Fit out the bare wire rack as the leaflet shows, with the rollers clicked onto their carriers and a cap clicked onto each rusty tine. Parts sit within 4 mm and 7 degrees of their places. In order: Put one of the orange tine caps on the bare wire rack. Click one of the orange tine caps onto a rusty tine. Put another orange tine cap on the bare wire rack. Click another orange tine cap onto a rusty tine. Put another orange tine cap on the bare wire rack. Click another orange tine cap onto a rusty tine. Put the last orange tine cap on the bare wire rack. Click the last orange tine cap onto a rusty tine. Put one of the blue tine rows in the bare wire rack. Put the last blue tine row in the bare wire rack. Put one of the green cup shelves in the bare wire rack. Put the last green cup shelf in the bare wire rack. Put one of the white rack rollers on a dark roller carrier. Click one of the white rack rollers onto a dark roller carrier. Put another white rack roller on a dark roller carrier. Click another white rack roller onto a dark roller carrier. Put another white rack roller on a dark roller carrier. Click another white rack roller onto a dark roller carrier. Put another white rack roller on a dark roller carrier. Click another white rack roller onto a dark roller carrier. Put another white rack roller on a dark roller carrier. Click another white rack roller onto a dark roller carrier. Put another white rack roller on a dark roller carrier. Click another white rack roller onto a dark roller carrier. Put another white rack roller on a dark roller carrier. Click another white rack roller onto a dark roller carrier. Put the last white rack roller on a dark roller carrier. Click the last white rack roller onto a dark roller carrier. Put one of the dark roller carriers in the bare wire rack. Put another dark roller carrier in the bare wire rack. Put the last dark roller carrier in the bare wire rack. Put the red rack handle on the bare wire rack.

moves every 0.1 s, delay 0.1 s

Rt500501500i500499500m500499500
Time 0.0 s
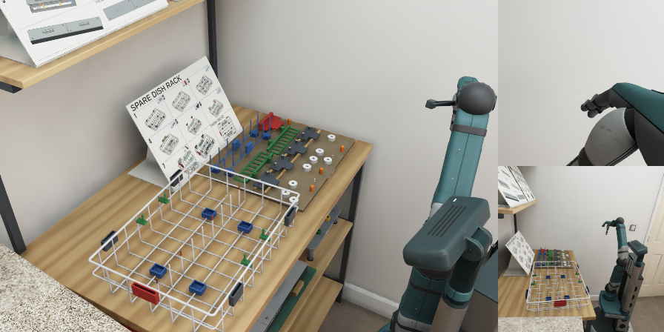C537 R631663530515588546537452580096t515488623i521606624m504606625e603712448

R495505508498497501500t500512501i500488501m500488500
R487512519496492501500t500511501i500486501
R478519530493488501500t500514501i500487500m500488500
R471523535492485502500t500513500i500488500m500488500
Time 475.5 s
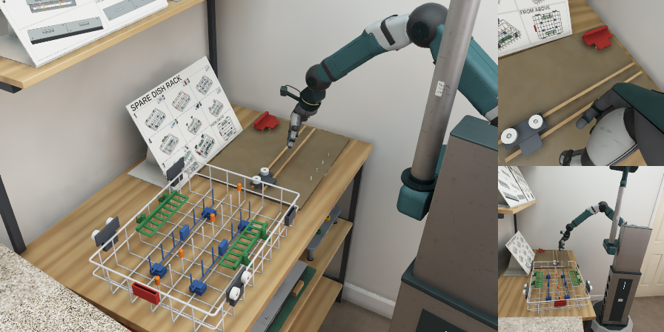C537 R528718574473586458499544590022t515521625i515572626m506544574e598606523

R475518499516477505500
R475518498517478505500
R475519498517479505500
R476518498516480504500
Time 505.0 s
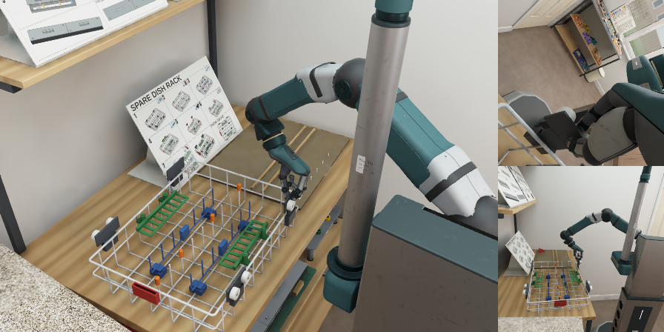C537 R525714504488595471586496450000t516539623i517555624m507545563e551616471

R501507500
R500508500
R500508500
R500508500
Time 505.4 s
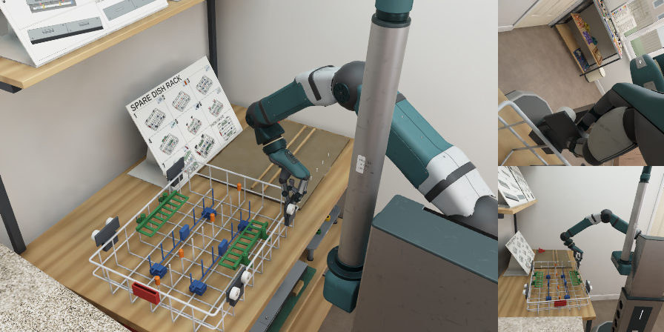C537 R525717504488595471586496450000t516539623i517555624m507545563e551617472

R501508500
R501505500
R500502500
R500500500
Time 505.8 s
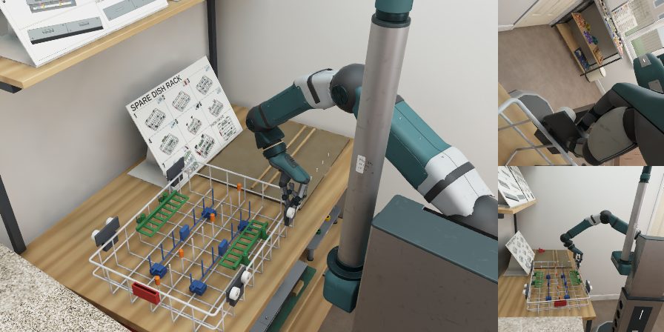C537 R525720504488595471586496450000t516539623i517555624m507545563e550619473

hold
Rt502506498i501494498
Rt500502499i500498499
Rt500499500i500501500
Rt500497500i500503500
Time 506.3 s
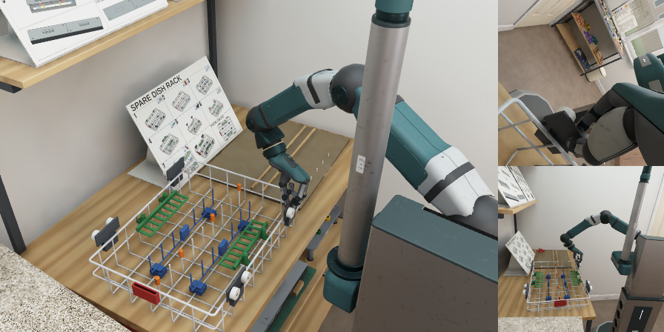C537 R525720504488595471586496450000t516539623i517555624m507545563e550619473

hold
hold
Rt500497501i499502501m500500502
Rt500496501i499503501m500501504
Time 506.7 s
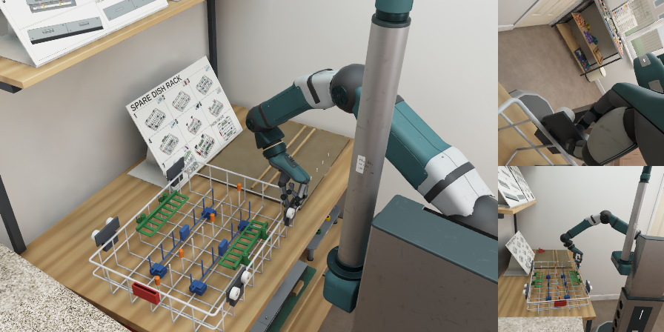C537 R525720504488595471586496449000t516536623i517558624m507545563e550619473

Rt500496501i499504501m500499505
Rt499496501i499503501m500499508
hold
R500499500t500495500i500504500m499500505
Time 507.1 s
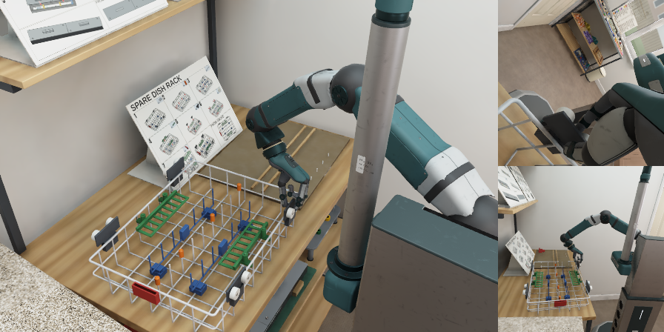C537 R525720504488595471586496449006t515531624i515562625m507544571e550619473

R500492500
R500484500i500503500
R501477499
R501476501500499501500
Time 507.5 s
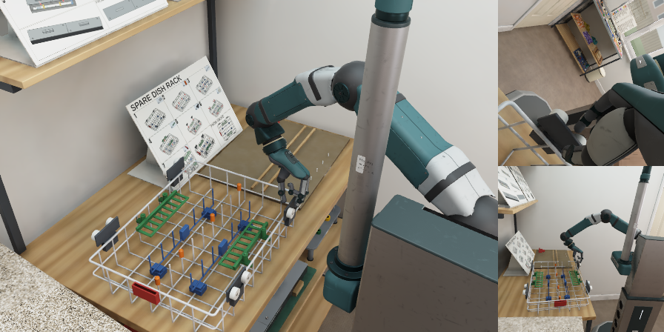C537 R525716504488595471586496449012t515527624i516565625m506544574e551618472

R502481511500496507500
R503489523500491514500
R505496534500487520500
R507502539501484522500
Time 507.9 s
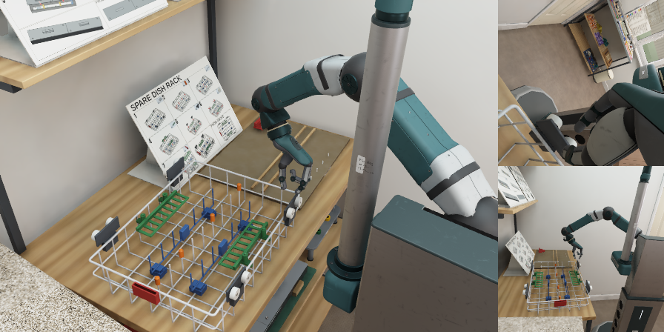C537 R525709510477593470590508457013t515527624i516566625m506544574e554613471

R508505541503482522500
R508506542505480522500
R509505542506479521500
R511505542508478519500
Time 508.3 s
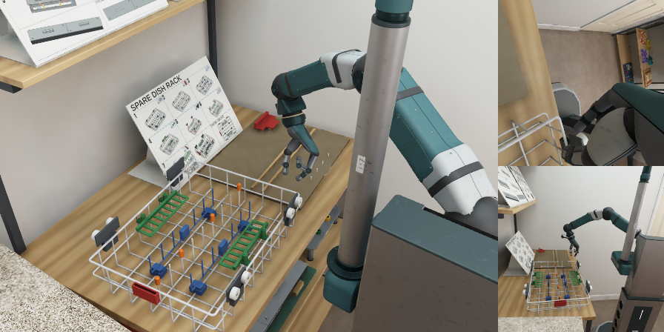C537 R528711527459584464591537482013t515527624i516566625m506544574e561614477

R512505542509478517500
R513505543510477515500
R514505543511476514500
R516505542512475512500
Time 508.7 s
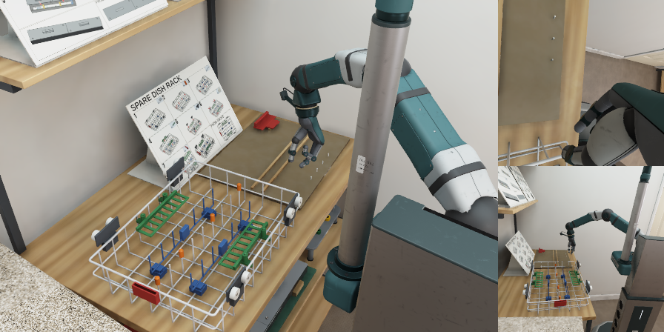C537 R533712544452578459580558516013t515527624i516566625m506544574e567617482

R517504542513475510500
R518504541513475508500
R519504541514475506500
R520505540514475505500
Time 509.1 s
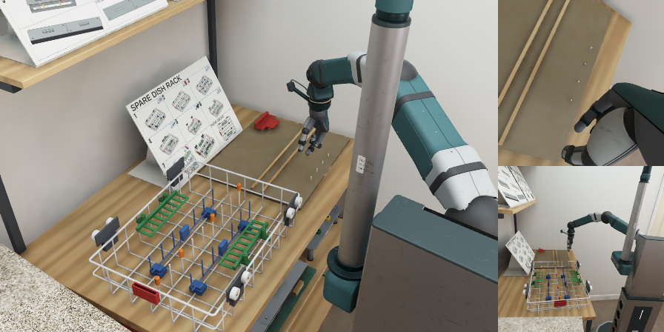C537 R541714561457579455559562551013t515527624i516566625m506544574e573623487

R521504539515475503500
R522503537515476501500
R520503531513480500500
R516502525510484499500
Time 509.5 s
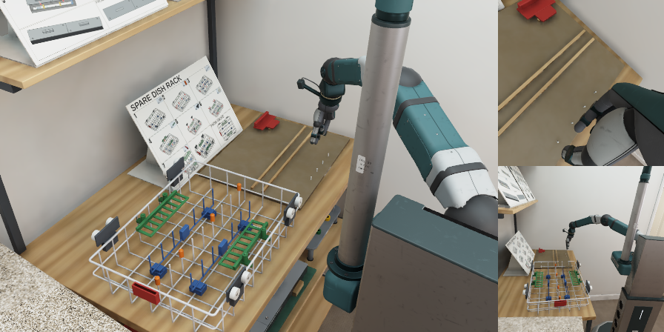C537 R550716577470586459535550579013t515527624i516566625m506544574e578629491

R509502514506491499500
hold
hold
R500499500501500500500
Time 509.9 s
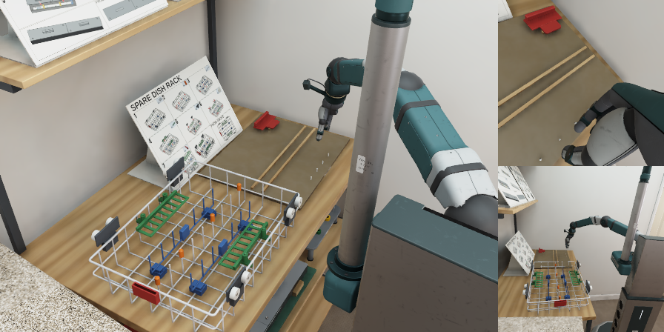C537 R553716582475589462526544586013t515527624i516566625m506544574e580633492

hold
hold
B500500501
B505500505
B514500512
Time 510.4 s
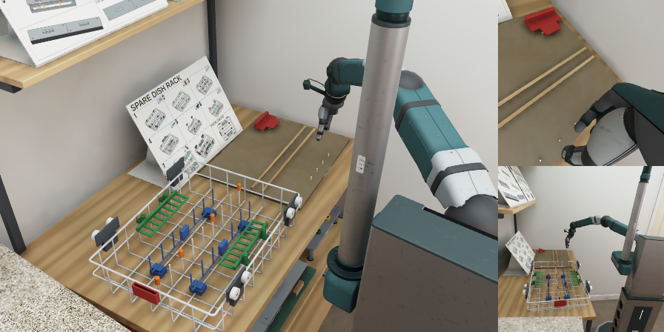C537 R553716582475589462526544586013t515527624i516566625m506544574e581632492

B526500521
B537501529
R500501501 B546502537
R499501500 B554502544
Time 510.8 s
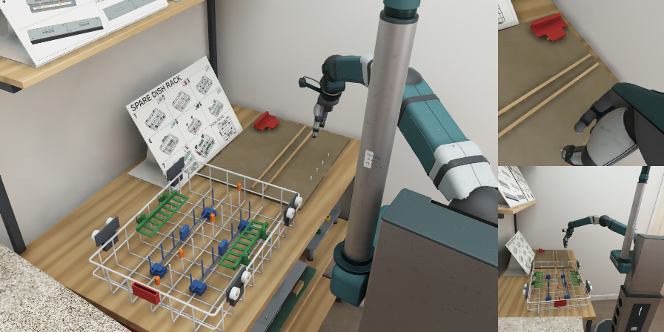C537 R549716587477589461521544587013t515527624i516566625m506544574e581632499

B561503548
B566503552
B570503555
R499500500 B572504557
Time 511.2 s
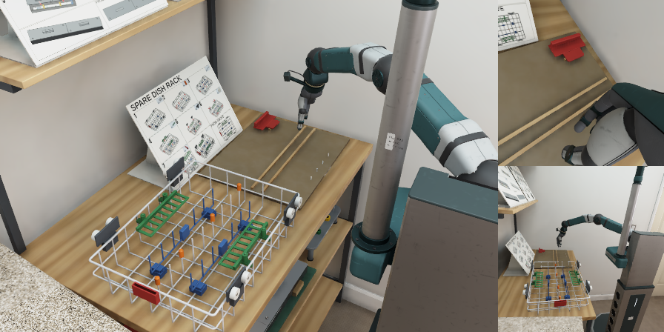C537 R538716600482589458509544589013t515527624i516566625m506544574e581632517

B572504558
B570504556
B566503551
B561503549
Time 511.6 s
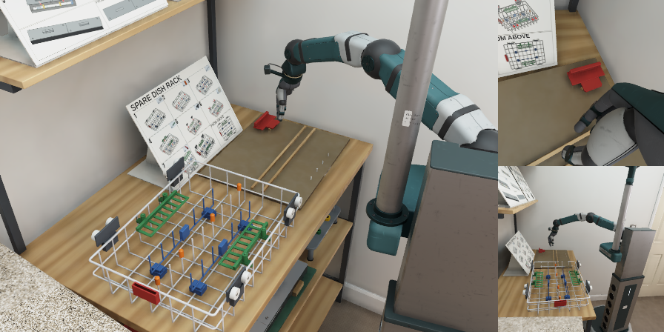C537 R522716613489589456494544590013t515527624i516566625m506544574e579632539

B555502543
B547502537
R501499500 B537501529
B526501521
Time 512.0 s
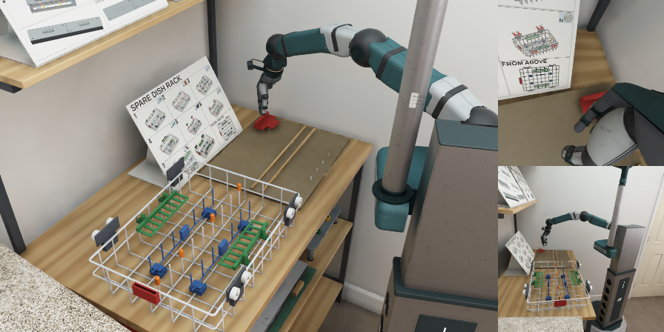C537 R508716622495589455483544588013t515527624i516566625m506544574e574632555

B515501512
R501499499
hold
hold
